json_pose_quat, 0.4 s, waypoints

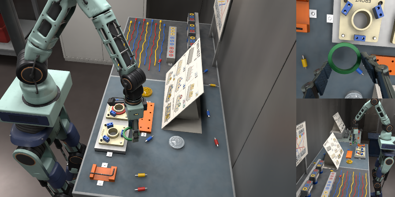R 419 -60 119, 1 0 -100, -33 94 -1, 70. Base. Camera 506 -760 1001, -3 71 -70, 99 9 4
{"arm": {"position": [0.419, -0.060, 0.119], "rotation": [0.002, -0.168, 0.986, -0.002], "gripper": 0.070}, "base": [0.000, 0.000, 0.000]}

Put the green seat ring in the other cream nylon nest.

{"arm": {"position": [0.338, -0.029, 0.104], "rotation": [-0.002, -0.003, 1.000, -0.004], "gripper": 0.054}}
